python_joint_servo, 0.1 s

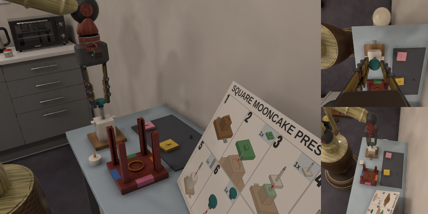R joints -8 -15 21 106 0 68 -96, 434 56 156, 0 0 -100, 97 24 0, 35. Torso joints 63. Camera 422 -817 486, 22 89 -41, 96 -27 -7
arm.servo_j([-0.135, -0.265, 0.365, 1.846, 0.002, 1.191, -1.674])
arm.gripper.move(0.035)
torso.move(0.063)

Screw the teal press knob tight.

arm.servo_j([-0.135, -0.262, 0.364, 1.843, 0.001, 1.193, -1.644])
arm.gripper.move(0.028)
